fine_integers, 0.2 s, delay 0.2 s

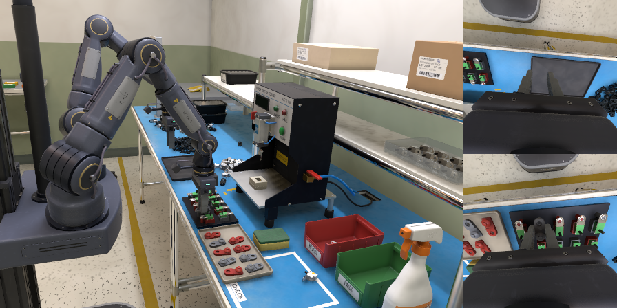R 432 -69 42, 0 0 -100, -1 100 0, 21. L 390 271 152, 0 0 -100, -2 100 0, 30. Base. Camera 139 -1120 622, 32 88 -34, 94 -33 5
43192,-6933,4242,229,-31415,-15,2116,38958,27144,15237,-278,31381,7,3029,0,0,0

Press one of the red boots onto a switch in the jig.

43139,-6968,4762,258,-31446,-18,3616,38935,27142,15283,-274,31374,10,3029,-11,-3,1
